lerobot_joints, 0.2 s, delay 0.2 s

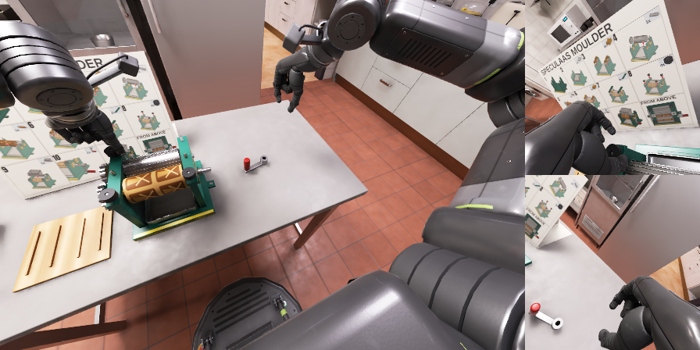R joints 139 64 -111 112 89 -68 40, 505 -278 1010, -1 0 -100, 99 16 -1, 21, tips 15 22 124, 15 72 125, 6 44 74, -10 40 66, -21 39 59. L joints 132 30 -116 104 79 -82 102, 549 146 957, 0 -1 -100, -86 -51 1, 21, tips 17 -21 125, 15 -70 125, 7 -43 74, -10 -40 66, -21 -39 59. Torso joints 190. Base. Camera 143 -36 1263, 52 -29 -80, -40 -91 6
{"right_j1.pos": 138.9, "right_j2.pos": 63.9, "right_j3.pos": -111.4, "right_j4.pos": 111.7, "right_j5.pos": 88.7, "right_j6.pos": -68.5, "right_j7.pos": 39.6, "right_grip.pos": 21, "right_thumb_x.pos": 14.7, "right_thumb_y.pos": 22.0, "right_thumb_z.pos": 124.2, "right_index_x.pos": 15.2, "right_index_y.pos": 71.5, "right_index_z.pos": 125.3, "right_middle_x.pos": 6.2, "right_middle_y.pos": 43.5, "right_middle_z.pos": 74.0, "right_ring_x.pos": -10.2, "right_ring_y.pos": 40.0, "right_ring_z.pos": 65.7, "right_little_x.pos": -21.1, "right_little_y.pos": 39.4, "right_little_z.pos": 59.2, "left_j1.pos": 131.9, "left_j2.pos": 29.7, "left_j3.pos": -115.7, "left_j4.pos": 103.7, "left_j5.pos": 79.4, "left_j6.pos": -82.0, "left_j7.pos": 102.2, "left_grip.pos": 22, "left_thumb_x.pos": 17.1, "left_thumb_y.pos": -20.5, "left_thumb_z.pos": 124.8, "left_index_x.pos": 15.4, "left_index_y.pos": -70.5, "left_index_z.pos": 125.1, "left_middle_x.pos": 6.7, "left_middle_y.pos": -43.2, "left_middle_z.pos": 74.2, "left_ring_x.pos": -9.7, "left_ring_y.pos": -39.9, "left_ring_z.pos": 65.9, "left_little_x.pos": -21.0, "left_little_y.pos": -38.7, "left_little_z.pos": 59.4, "t1.pos": 189.5, "forward.pos": 0.0, "left.pos": 0.0, "turn_left.pos": 0.0}

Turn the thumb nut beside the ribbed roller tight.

{"right_j1.pos": 138.8, "right_j2.pos": 63.9, "right_j3.pos": -111.4, "right_j4.pos": 111.6, "right_j5.pos": 88.7, "right_j6.pos": -68.4, "right_j7.pos": 39.4, "right_grip.pos": 21, "right_thumb_x.pos": 14.7, "right_thumb_y.pos": 21.5, "right_thumb_z.pos": 124.8, "right_index_x.pos": 15.1, "right_index_y.pos": 71.2, "right_index_z.pos": 125.3, "right_middle_x.pos": 6.1, "right_middle_y.pos": 43.6, "right_middle_z.pos": 74.2, "right_ring_x.pos": -10.4, "right_ring_y.pos": 40.1, "right_ring_z.pos": 65.9, "right_little_x.pos": -20.8, "right_little_y.pos": 39.3, "right_little_z.pos": 59.1, "left_j1.pos": 132.7, "left_j2.pos": 32.6, "left_j3.pos": -116.4, "left_j4.pos": 106.0, "left_j5.pos": 79.3, "left_j6.pos": -84.1, "left_j7.pos": 104.1, "left_grip.pos": 18, "left_thumb_x.pos": 13.5, "left_thumb_y.pos": -25.1, "left_thumb_z.pos": 124.2, "left_index_x.pos": 15.0, "left_index_y.pos": -70.8, "left_index_z.pos": 125.4, "left_middle_x.pos": 6.6, "left_middle_y.pos": -43.2, "left_middle_z.pos": 74.2, "left_ring_x.pos": -9.8, "left_ring_y.pos": -39.8, "left_ring_z.pos": 65.9, "left_little_x.pos": -20.7, "left_little_y.pos": -38.7, "left_little_z.pos": 59.4, "t1.pos": 189.6, "forward.pos": 0.0, "left.pos": 0.0, "turn_left.pos": 0.0}
